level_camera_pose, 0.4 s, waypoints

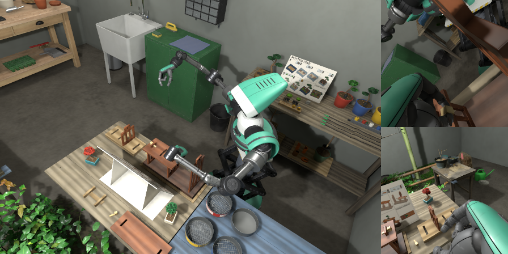R -87 911 1325, 5 74 -67, -100 -1 -8, 14, tips 15 26 124, 15 68 126, 6 43 74, -10 40 66, -21 39 59. L 31 1118 873, -14 98 15, -59 3 -80, 0, tips 15 -37 124, 16 -59 125, 6 -44 67, -9 -40 59, -20 -38 55. Base. Camera 2112, 6 69 72, 100 -9 0
R478728581505574433400499492014t500500500i500500500m500500500r500500500l500500500 L508780468486598515441503420000t500500500i500500500m500500500r500500500l500500500 B500500500

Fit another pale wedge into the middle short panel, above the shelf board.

R478728581505574433400499491016t500499501i501499500 L507780469487598514441504420000t503477490i504523490r500500499l501500500
